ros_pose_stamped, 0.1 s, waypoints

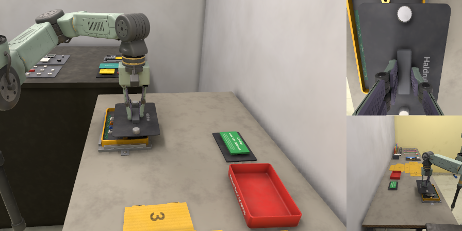R 569 93 86, 0 0 -100, 100 0 0, 21. Base. Camera 566 -630 459, 14 87 -47, 99 -14 3
pose: {position: {x: 0.5690, y: 0.0933, z: 0.0858}, orientation: {x: -0.708, y: -0.707, z: 0.000, w: 0.001}}
gripper: {position: 0.0211}
base: {forward: 0.0000, left: 0.0000, turn_left: 0.000}

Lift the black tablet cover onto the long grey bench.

pose: {position: {x: 0.6541, y: 0.0156, z: 0.0802}, orientation: {x: -0.708, y: -0.706, z: -0.002, w: 0.000}}
gripper: {position: 0.0109}
base: {forward: 0.0000, left: -0.0001, turn_left: 0.000}
